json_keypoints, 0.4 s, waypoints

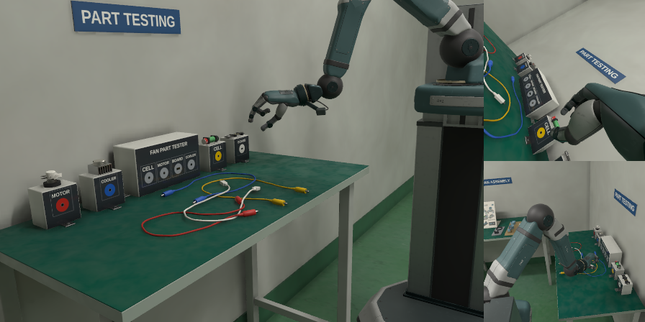R 410 -479 954, 23 -58 -78, 63 -53 58, 18, tips 15 24 125, 15 70 126, 6 44 74. Base. Camera 1487 221 1148, -79 -56 -24, -57 82 -3
{"arm": {"points": [382.7, -409.0, 1047.3, 398.3, -469.0, 942.8, 422.0, -488.9, 964.6], "thumb": [15.0, 23.8, 124.8], "index": [15.2, 69.7, 125.6], "middle": [6.4, 43.8, 74.3]}, "base": [0.0, 0.0, 0.000]}

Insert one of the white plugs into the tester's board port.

{"arm": {"points": [419.4, -388.3, 1007.8, 470.9, -409.1, 899.8, 486.0, -438.3, 919.4], "thumb": [14.8, 23.6, 124.8], "index": [14.8, 70.1, 125.7], "middle": [6.4, 43.6, 74.1]}}
